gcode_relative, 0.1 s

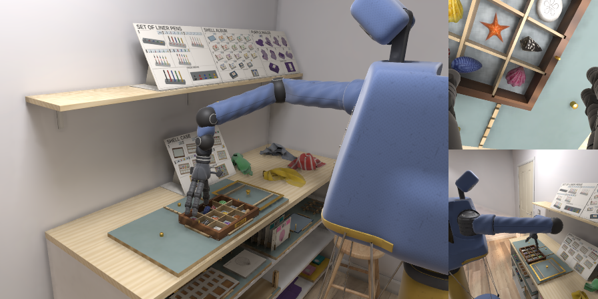R 706 4 101, -5 20 -98, -26 94 21, 152, tips 0 -92 177, 15 90 178, -15 90 178. Base. Camera -80 1105 772, 50 -81 -30, -85 -53 3

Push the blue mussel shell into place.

G91 G1 X5.3 Y-2.6 Z-0.7 A-0.2 B-0.1 C-5.8 S151.9
